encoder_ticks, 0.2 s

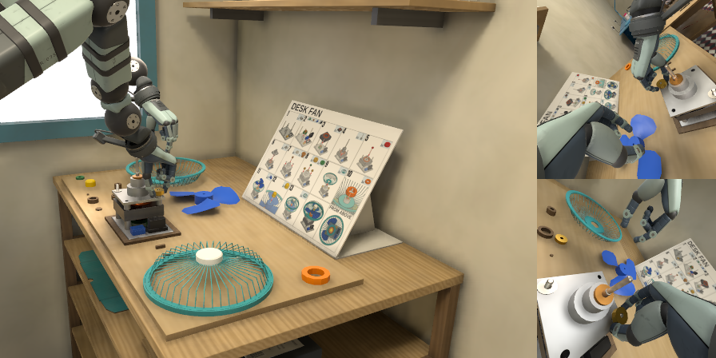R joints 128 -2 46 110 34 14 -4, 477 37 100, -1 0 -100, 93 38 0, 12, tips 11 23 104, 14 58 105, 5 37 54, -8 36 48. L joints 139 8 -9 98 -38 -22 -52, 532 166 163, 0 0 -100, -49 87 0, 14, tips 13 -21 105, 13 -58 106, 5 -37 62, -8 -34 55. Torso joints 702. Base. Camera 124 -1003 469, 50 81 -30, 86 -51 4
3500,2021,2571,3297,2433,2211,2001,12,11,23,104,14,58,105,5,37,54,-8,36,48,3626,2135,1950,3159,1617,1797,1462,14,13,-21,105,13,-58,106,5,-37,62,-8,-34,55,702,0,0,2048

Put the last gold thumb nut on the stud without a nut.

3471,2123,2520,3272,2215,2114,1589,11,11,24,104,13,56,105,5,37,54,-8,36,48,3626,2137,1948,3160,1616,1797,1460,14,13,-21,105,13,-58,105,5,-37,63,-8,-34,55,702,0,0,2048
